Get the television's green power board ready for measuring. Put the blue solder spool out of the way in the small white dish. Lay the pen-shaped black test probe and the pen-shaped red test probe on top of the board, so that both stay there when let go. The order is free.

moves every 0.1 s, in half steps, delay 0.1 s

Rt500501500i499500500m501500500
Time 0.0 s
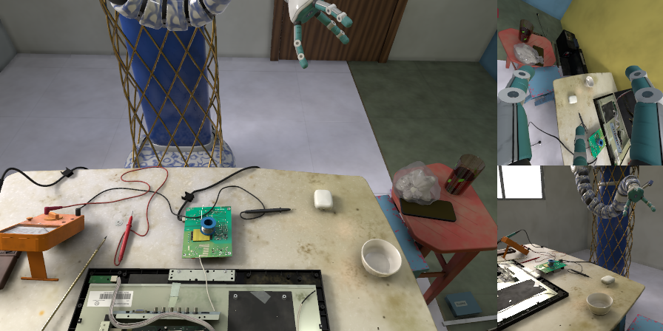C547 R552601451558550435440472425142t500418647i571541647m429541647e471609528

R485500487t500512500i490494500m510494500
R462498464501500504500
R438498438501500507500t500510499i491495499m509495499
R417496416503500509500t500507499i491495499m509495499
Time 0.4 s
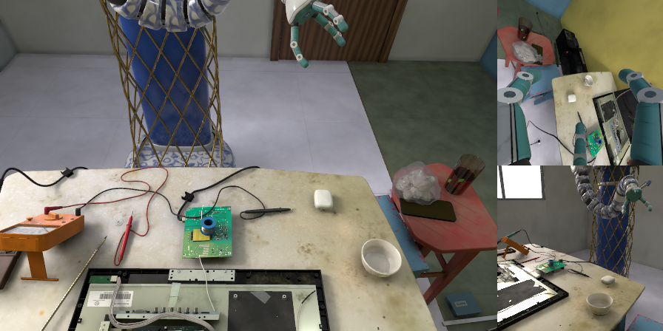C547 R547601447557551435440472425123t500430647i560535647m440535647e470609525

R406496405503502509500t500506500i490495500m510495500
R400500399504502510500t500506500i490494500m510494500
R400500399503502511500t500506500i489494500m511494500
R400496399503500511500t500507500i496497500m504497500
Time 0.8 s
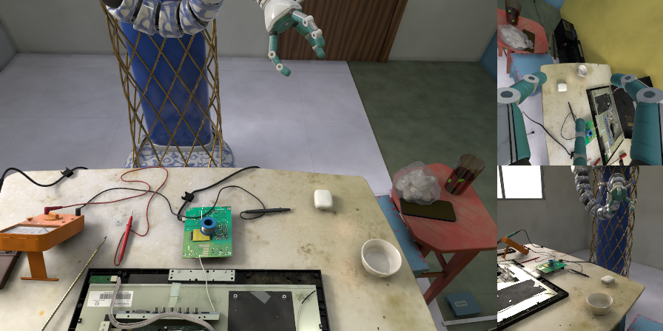C547 R531601431554555436441470425100t500438646i548528647m452528647e465609513

R400496399503500511500t500508500i496497500m504497500
R400496399503502511500t500508500e476484420
R399494398504502510500t500498500i496498500m504498500e484468443
R399496398504502510500t500502500i490495499m510495499e495450457
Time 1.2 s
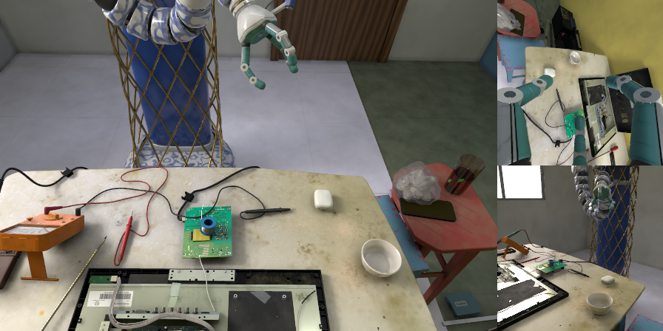C547 R516601416551558437443468425089t500446646i545526647m455526647e461609502

R399498401504502510500t500503500i499500500m501500500e501436463
R399498401503502511500t500505500e499432459
R399498401503502511500e493436446
R399498401503500511500e484440435
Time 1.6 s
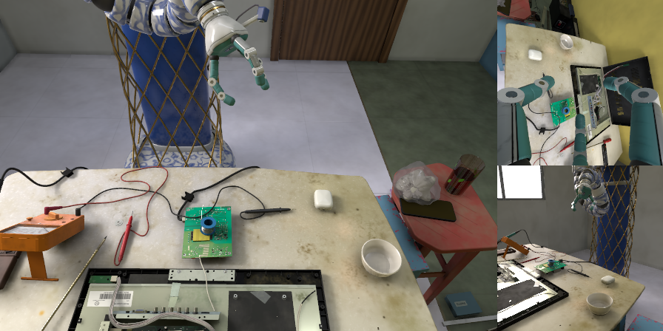C547 R498601397547563438445466424084t500449647i543525647m457525647e460597492

R399496401503500511500e475452419
R400496402503502511500
R410494409503502509500
R422496422501502507500
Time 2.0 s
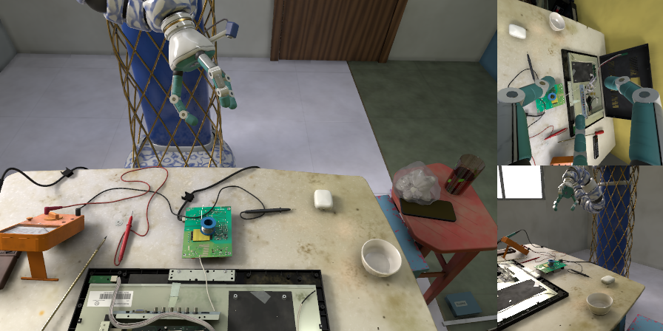C547 R481601380542567439446464424084t500449647i543525647m457525647e455591478

R444496445501500504500
Re490474479
R489498491
R499498501
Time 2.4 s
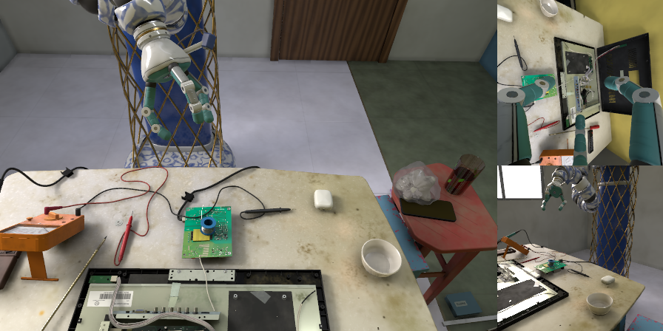C547 R474600373541568439447464423084t500449647i543525647m457525647e452588471

hold
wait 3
R501496504
R503496506
hold
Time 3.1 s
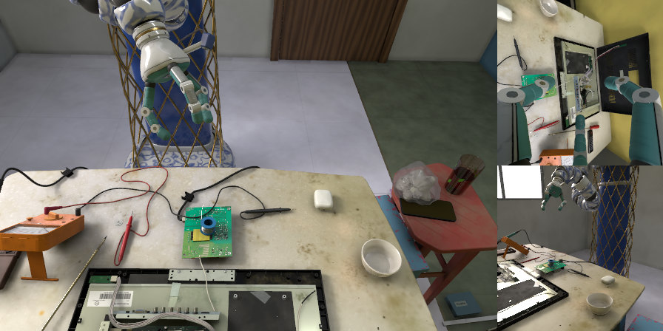C547 R474600373541568439447464424084t500449647i543525647m457525647e452587472

hold
hold
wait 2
R500504503
R500514503e500514500
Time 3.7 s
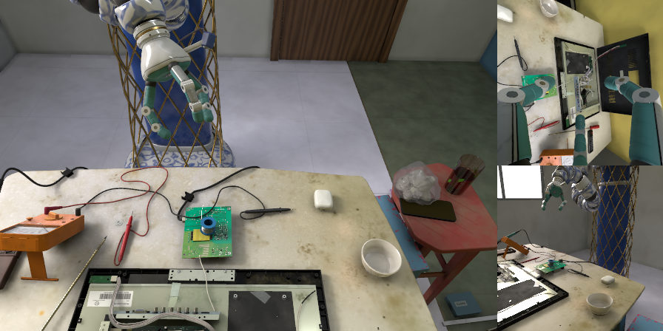C547 R474600373541568439447464423084t500449647i543525647m457525647e452587472

R500526503e503526500
R501538501e503536500
R501538501e500538503
R501534501e504536496
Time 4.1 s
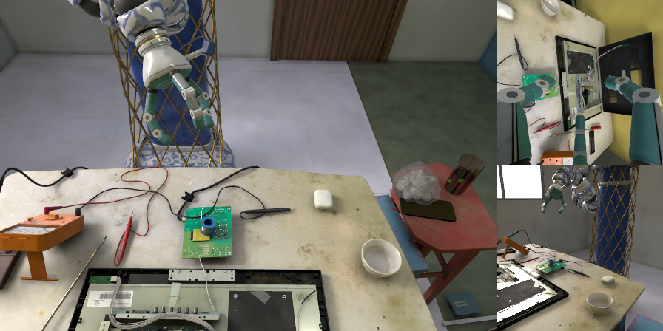C547 R474606373541568439447464423084t500449647i543525647m457525647e451592472

R499522501e504522499
R499514501e506514500
R500522500e507518502
R500534500e507532499
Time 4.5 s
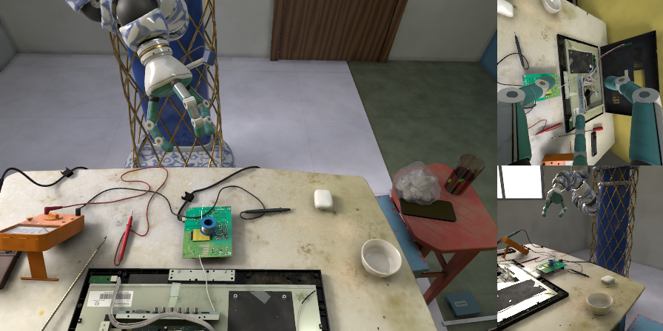C547 R474610373541568439447463423084t500449647i543525647m457525647e451596472

R501540501e501540499
R501532501e504532499
R501520501e506518500
R500530503e504528499
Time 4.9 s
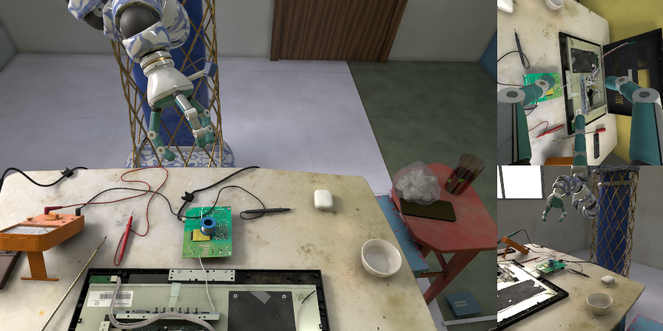C547 R474616373541568439447463423084t500449647i543525647m457525647e451602472

R501544501e504544499
R501548501e500552497
R501546501e499550499
R500544503e501546499
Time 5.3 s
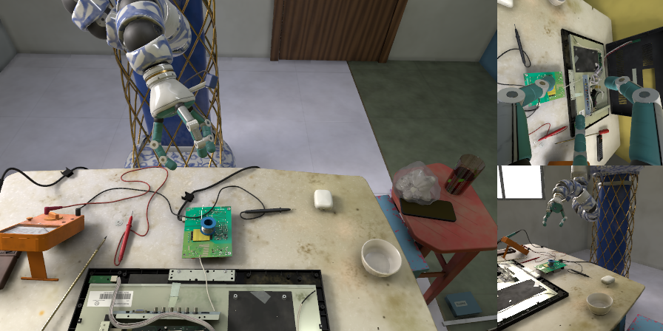C547 R474622373541568439447464423085t500449647i543525647m457525647e452607472

R500550503e501552501
R500554503e500554500
R501546501e503548500
R501542501e503544500
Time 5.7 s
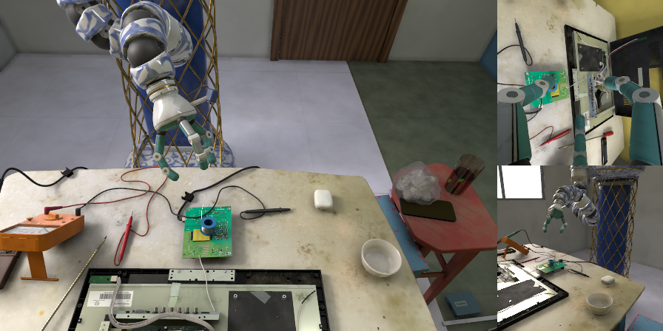C547 R474632373541568439447464423084t500449647i543525647m457525647e452618472

R500538503e501540499
R500536503e504538499
R499532501e504532499
R501532501e506536494
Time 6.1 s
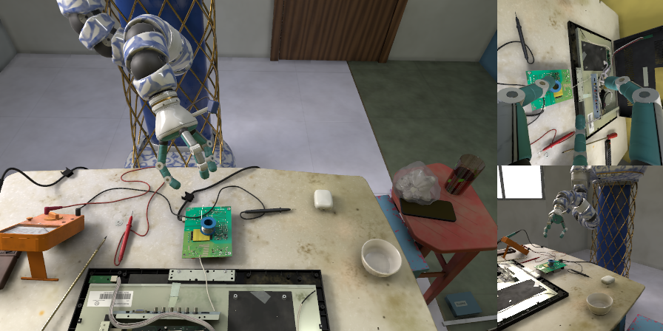C547 R474638373541568439447463423085t500449647i543525647m457525647e451624472

R500524500e506522497
R500534500e504532499
R500544500e504542501
R501552501e500554500
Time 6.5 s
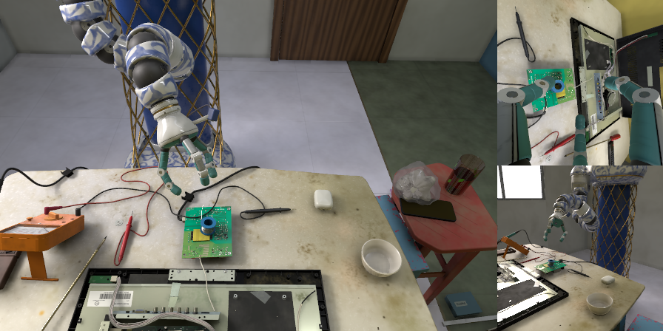C547 R474643373541568439447464423085t500449647i543525647m457525647e452628472

R501550501e500554500
R500548503e501550499
R500548503e500550500
R500548503e500548500
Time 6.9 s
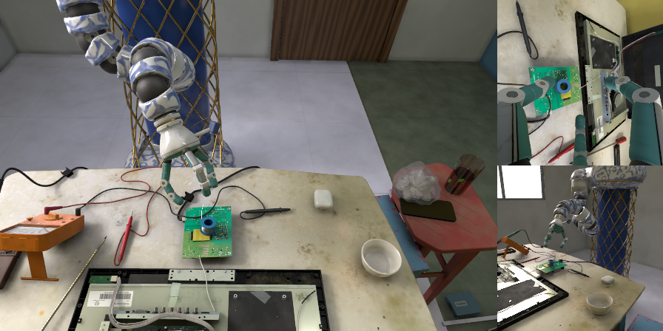C547 R474652373541568439447464424085t500449647i543525647m457525647e452639472

R501542501e503544500
R501536501e504538499
R501528501e506532497
Re507522496
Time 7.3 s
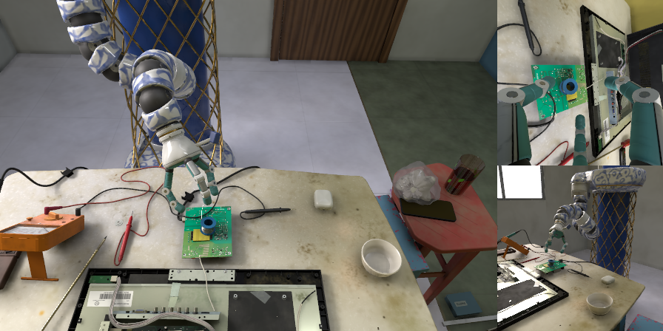C547 R474659373541568439447463423085t500449647i543525647m457525647e452646472

hold
hold
hold
hold
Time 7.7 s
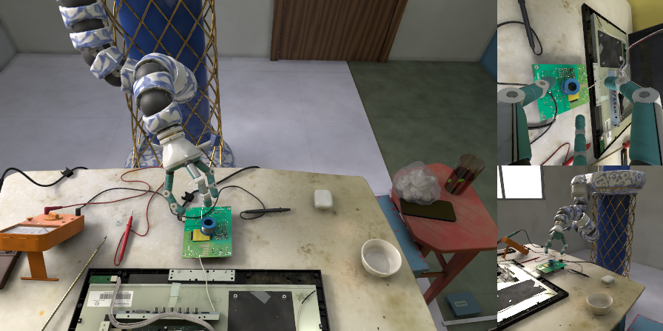C547 R474660373541568439447463424085t500449647i543525647m457525647e452647472

R500504500t500501500i499499500m501499500
R506520492t500505500i496497500m504497500
R515536480501500501500
R520550472t500505500i496498500m504498500
R522552468t500505500i496498500m504498500e486540477
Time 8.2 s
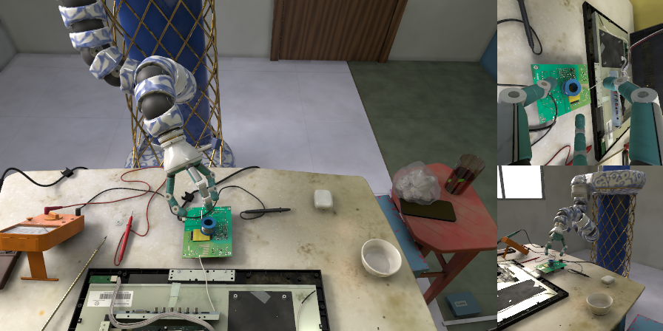C547 R476664371541569440447464423077t500453647i540523647m460523647e451649470

R519550471t500505500i496498500m504498500
R516542476i496498499m504498499e485542478
R509528486t500501500i499500500m501500500
Rt500504499i495497499m505497499
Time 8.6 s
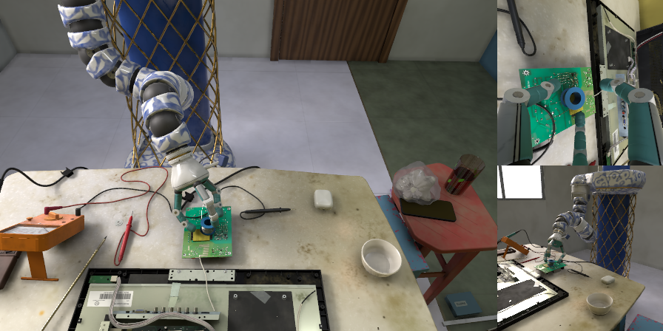C547 R478671367540569440447464423068t500458647i536521646m464521646e449654467

Rt500501500i500500501m500500501
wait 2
Rt500499500i501500500
Rm497501500
R500500500
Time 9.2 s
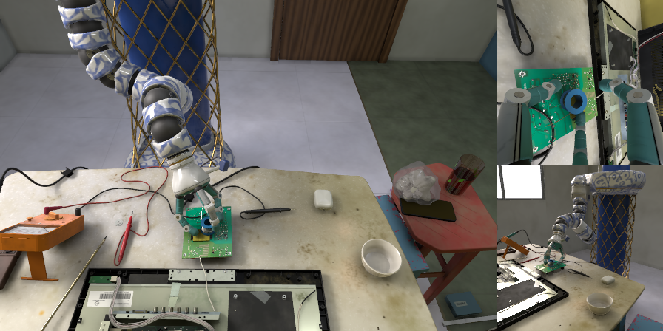C547 R479673366541569440447464423065t500459646i536520647m466520646e448656466

R500502500
Rm496501500
hold
R500500500m495501501
hold
Rm494501501
Rt500505500i495498500m501498501
Rm503497501
Rt500505500i495497500
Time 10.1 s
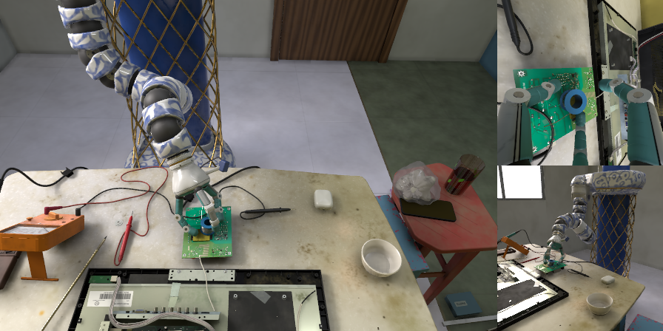C547 R479673365540569440447464423061t500461647i534520647m467520646e448656466

Rt500505500i495497500m504497500
Rt500505500i495497500m504497500
Rt500505500i495497500m504497500
Rt500505500i495497500m504497500
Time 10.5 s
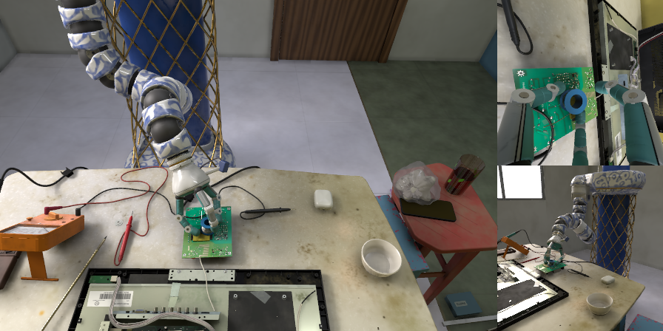C547 R479673365541569440447464423049t500468646i528516647m472517647e448657466

Rt500505500i495497500m504497500
Rt500505500i495497500m504497500
Rt500505500i495497500m504498500
Rt500505500i495497500m504498500
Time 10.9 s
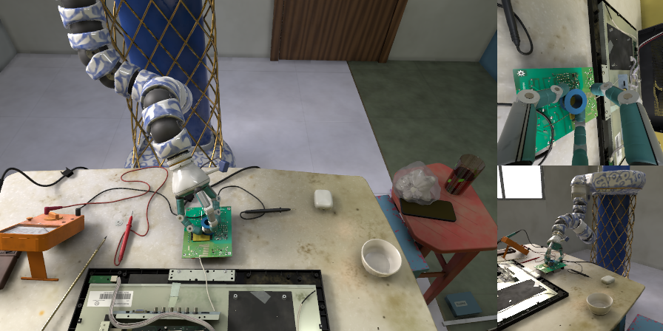C547 R479673365541569440447464423037t500474647i522513647m476513647e448657466

Rt500500501i495497500m505497500
Rt500499500i495497500m500499500
Ri495497499
Ri495497499m499500499
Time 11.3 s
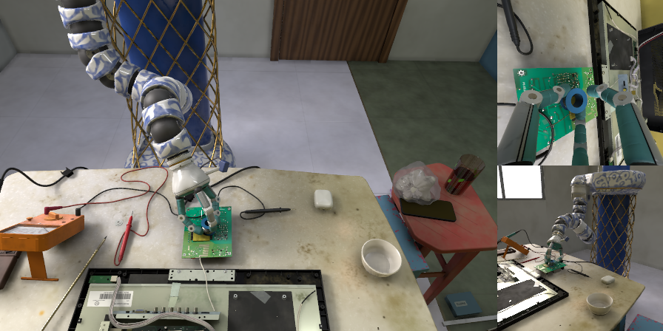C547 R479673365541569440447464423031t500474647i516509647m478513647e448657466

Ri495497500
hold
Rt500503499i498499499m503498499
Rt500506498i495497496m507496498
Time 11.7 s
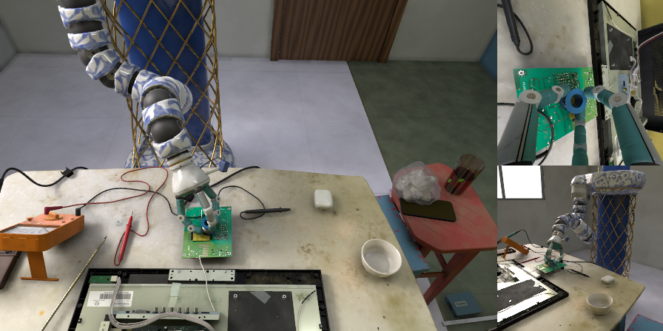C547 R479673365541568440447464423029t500474647i513507647m477513647e448656466

Rt500505498i496498497m506497498
Ri495497497m506496498
Rt500505498i494496497m507496497
Rm507495497
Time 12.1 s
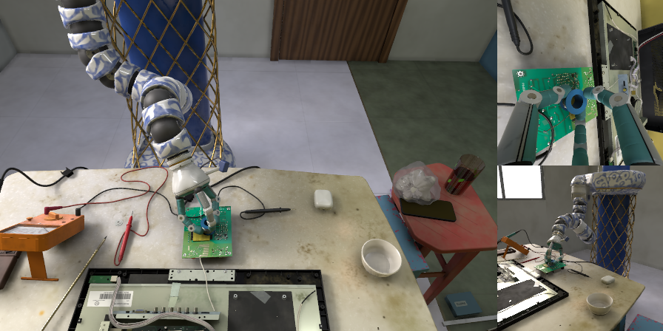C547 R479673365541569440447464423026t500476646i512507646m479513646e448657466

hold
hold
R501474501
R506448500
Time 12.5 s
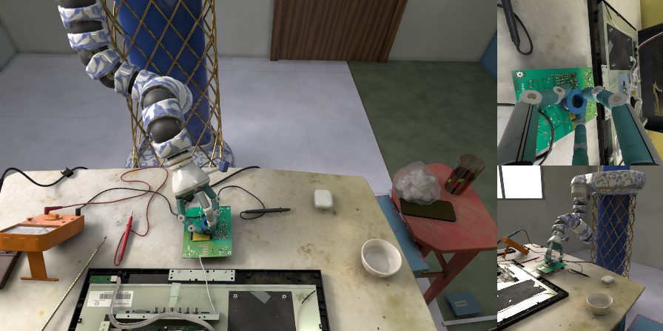C547 R479673365541569440447464423024t500476646i511506645m480513646e448656466

R527422496497498500500i497500499m507494497
R554416493496496499500
R588434488493494496500t500506498
R615462484492492491500t500507498i497499498m508493496
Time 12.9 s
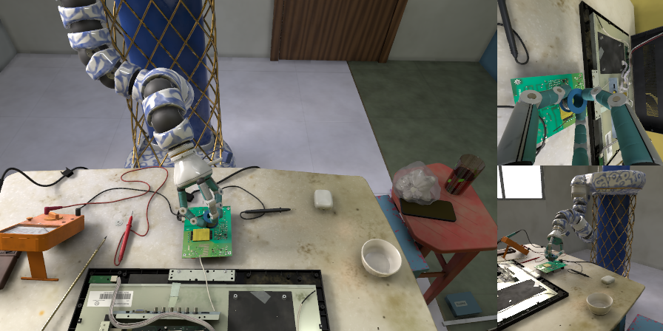C547 R484661364542568439448463423023t500476646i510506645m480513646e452649462

R632488481490490490500i496498498m509492496
R639498477489488488500t500507497i495498497m510491495
R642502477486486488500i496498498
R643502479486486488500
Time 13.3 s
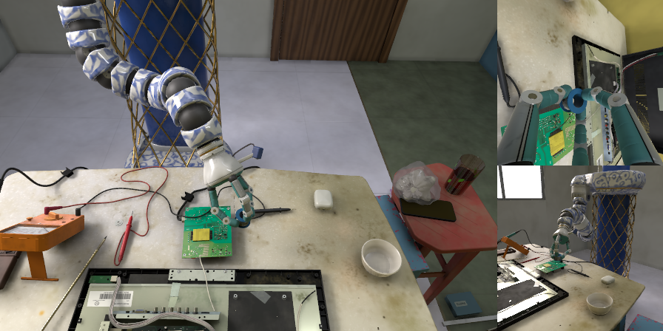C547 R505659360547563438450461422022t500477646i509505644m480513646e454648458

R642506480489486488500
R642504480489488488500
R639502480488488487500
R635508481489488488500i497499499m509490495
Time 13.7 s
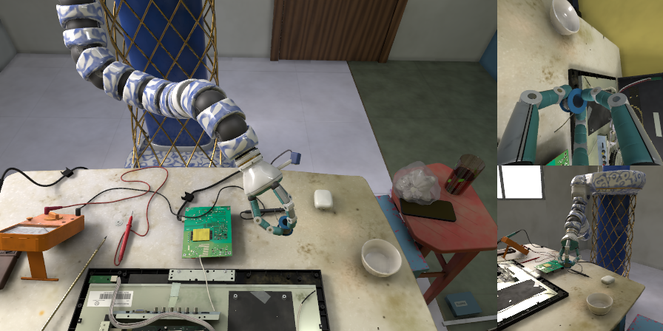C547 R530659357554556438453459422022t500477646i509505644m480513646e456647449

R629510481489488488500e527492438
R626508481490486490500e538490441
R621504481490488490500e552488447
R616500482490488490500e555478456
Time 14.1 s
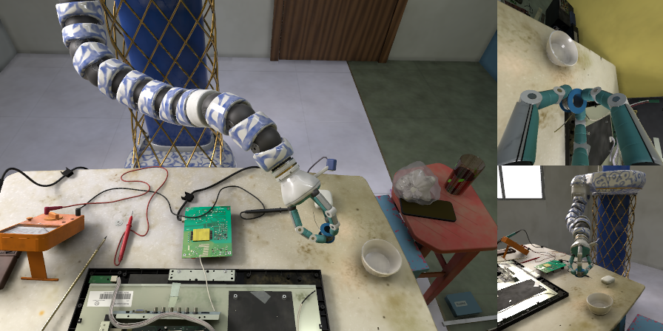C547 R552661353561550438456456421022t500477646i509505645m480512646e462645439

R611500482492490489500e556466463
R599498485490492490500e557458473
R584500486493494493500e555450483
R554498493494496494500
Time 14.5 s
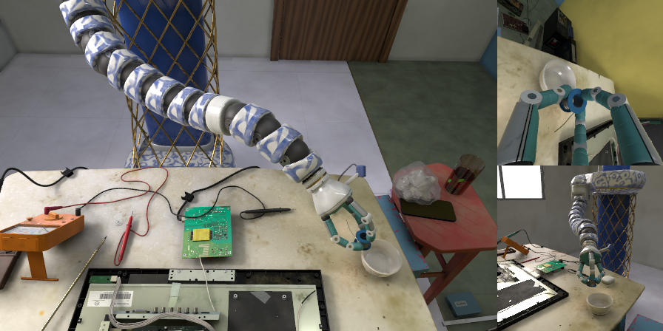C547 R570662350567543439458454421022t500477646i509505645m480512646e472638433

Rt500508497i497500499m510490494
R506496500
Rt500505498i500501500m507493496
R500498503
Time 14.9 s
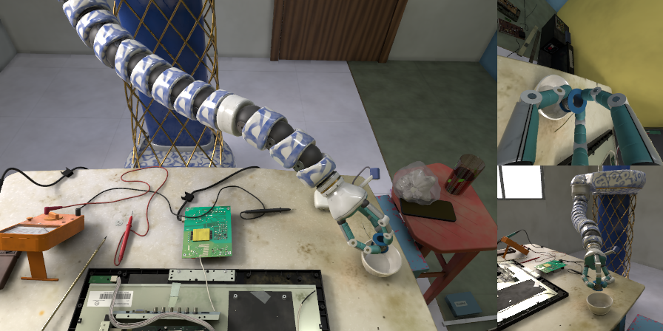C547 R575661349568541440458454421022t500477646i509505645m480512646e474636433

hold
R499498501
hold
R497494503
hold
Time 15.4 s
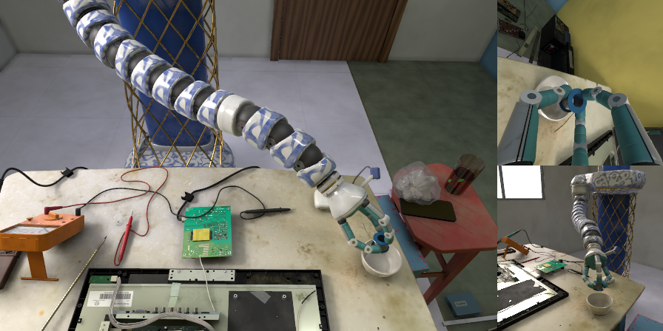C547 R575662349568541440458454422023t500477646i509506645m480512646e474636433

hold
hold
R500502500
R501522499
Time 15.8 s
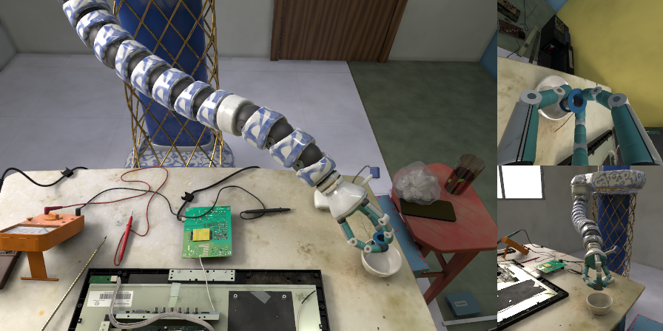C547 R575661349568541440458454422023t500477646i509506645m480512646e474636433

R503542497
R504554496
R503552497
R501532499
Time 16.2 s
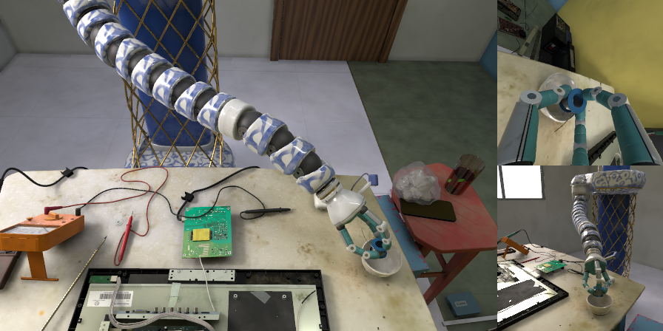C547 R575669348568541440458454422023t500477646i509506645m480512646e475637433

hold
hold
hold
hold
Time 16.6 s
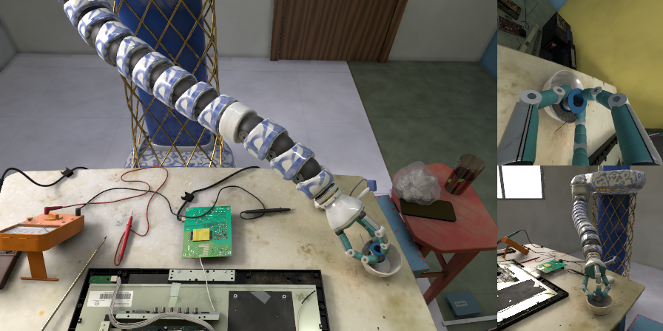C547 R575671348568541440458454422023t500477646i510506645m480512646e475637432

hold
R501498501
hold
R503498503
Rt500507498i499499500m507491496
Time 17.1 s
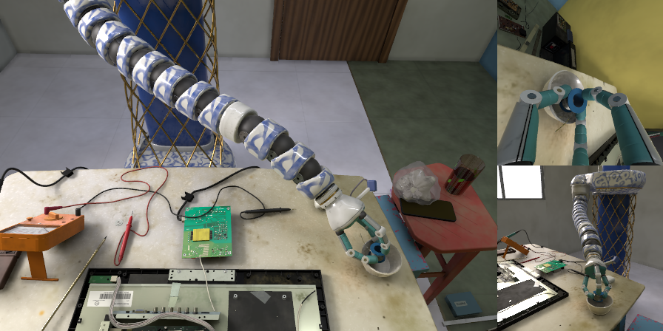C547 R576671348568541440458454422023t500477646i510506645m480513646e476637432

Rt500508497i498498499m508491495
Rt500509497i497498499m509490495
Rm509489495
Rt500506497i498499499m507492496
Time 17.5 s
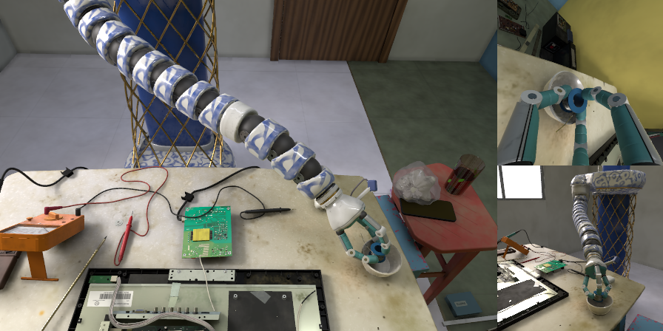C547 R576671348568541440458454422022t500477646i510505645m481513646e476636432

Rt500502499i499500500m502497499
Rt500499500i501501500m499501500
Rt500497500i503502500m497502500
Rt500495500i505503500m496502500
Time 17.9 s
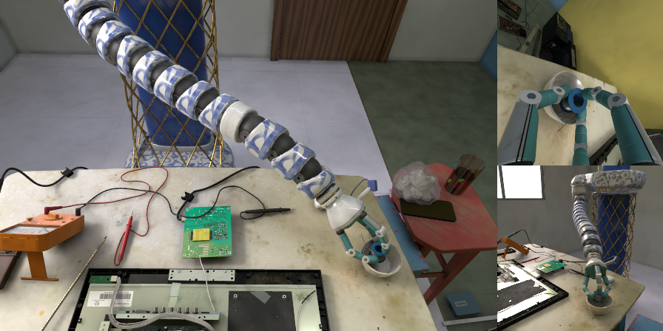C547 R576671348568541440458454422024t500476646i510506645m480514646e476636432

Rt500492500i514508501m492503500
Ri514508502m490503501
Ri511506501m490502501
Rt500499501m490501502
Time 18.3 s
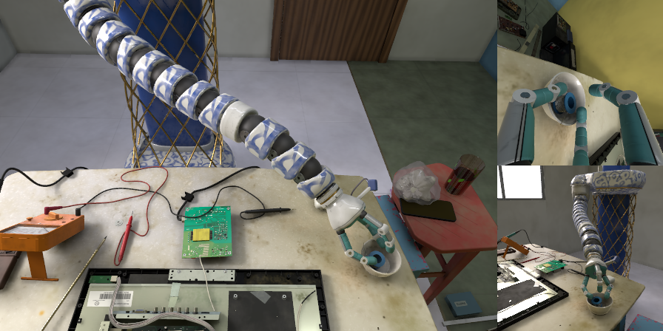C547 R576671348568541440458454422044t500468646i524514646m474518646e476636432

Rt500501501m496498501
Rt500502500i497498499m501496500
Rt500505498i492496497m507494498
Rt500501500i501501500m499498501
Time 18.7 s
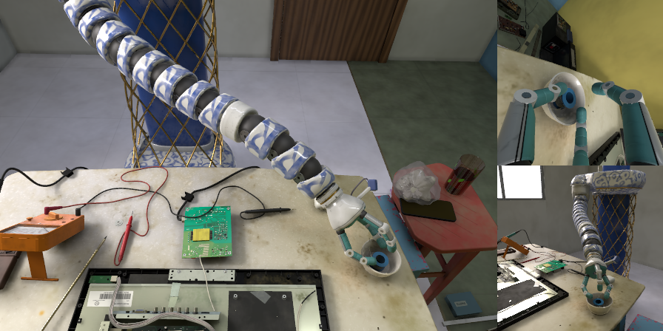C547 R576671348568541440458454422040t500470646i523513645m476516645e476636432

hold
Rt500498501i505503502m494500502
R499496501m494499501
R499488501m494499501e499482496
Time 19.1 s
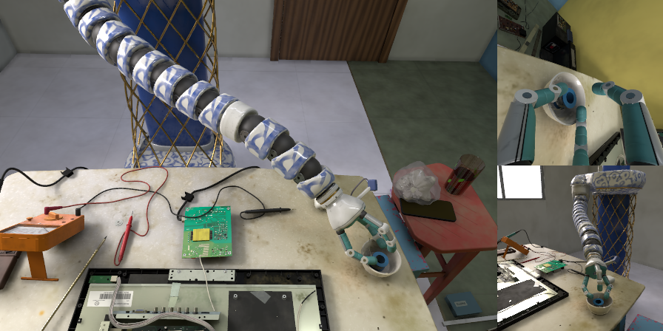C547 R576671348568541440458454422043t500470646i526515646m476516646e476636433

R499474501m494499501e499468496
R499456501e499450496
R500440500m499500500e500442497
R499430499m502501500e500440497
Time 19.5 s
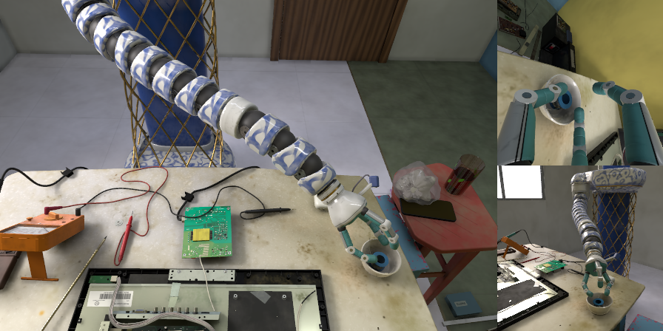C547 R576665348568541440458454422046t500470646i526515647m471515647e476630432

R499432499e500442497
R499442501e499446499
R499448501e499448499
R499452501e499450499
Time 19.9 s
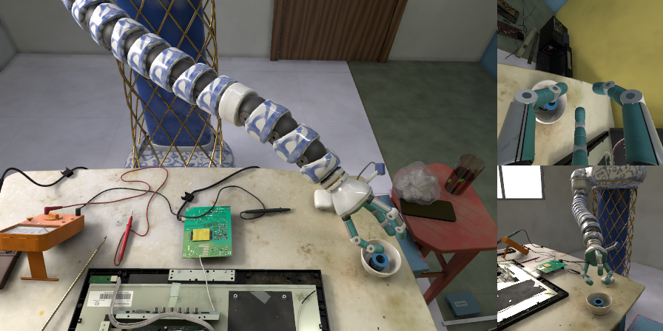C547 R576655348568541440458454422045t500470646i526515647m473516647e476621432

R499450501e501452499
R499450501e500450500
R499450501e500450500
R499450501e500448497
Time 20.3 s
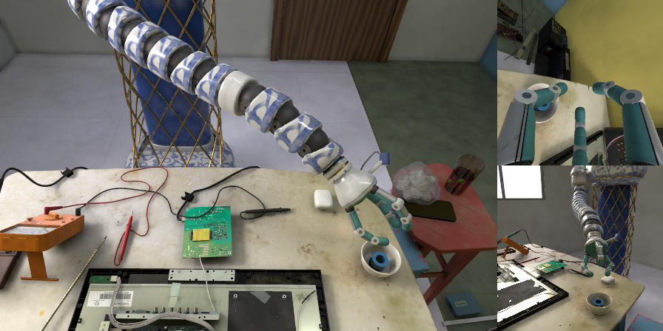C547 R576648348568541440458454422045t500470646i526515647m473516647e476616432

R500452503e501450499
R500452503e500450500
R499452501e500450500
R499450501e499448499
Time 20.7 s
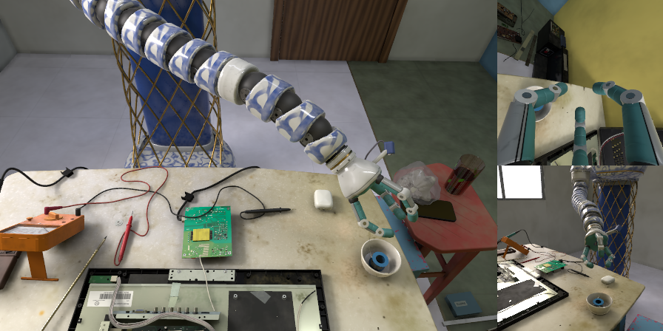C547 R576639348568541440458454422045t500470646i526515647m473516647e476606432

R499456501e500452497
R499468501e501458499
Re501474499
hold
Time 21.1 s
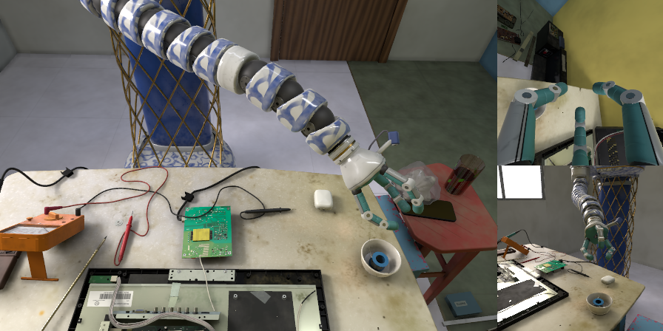C547 R576634348568541440458454422045t500470646i526515647m473516647e476599432

R500496503
hold
hold
hold
hold
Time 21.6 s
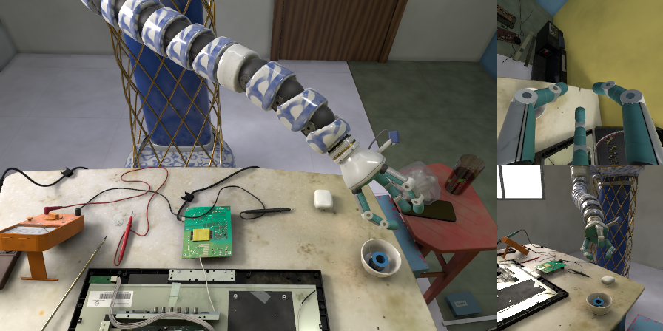C547 R576634348568541440458454422045t500470646i526515647m473516647e476599432

Rt500494502i505503502m495503501
Rt500479505i517510504m482511504
Rt500464503i534520502m471517502
Rt500458498i536521498m463521498
Rt500472496
